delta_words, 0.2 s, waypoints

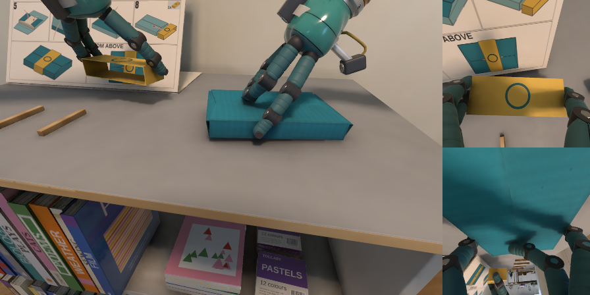R 45 106 297, -58 81 -1, -5 -4 -100, 80, tips 0 -64 146, 12 71 147, -12 -4 136. L -170 69 393, 17 86 49, 93 3 -37, 126, tips 0 76 145, 12 -68 146, -12 -69 146. Base. Head 11 32. Camera 190, 0 52 85, 100 0 0

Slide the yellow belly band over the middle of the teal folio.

R up 4 tipleft 1 close 14t500517502i500478505m500504503 L right 16 up 5 near 17 tipnear 2 cw 12 tipleft 2 close 14t500496502i500506502m500502501 B500500500
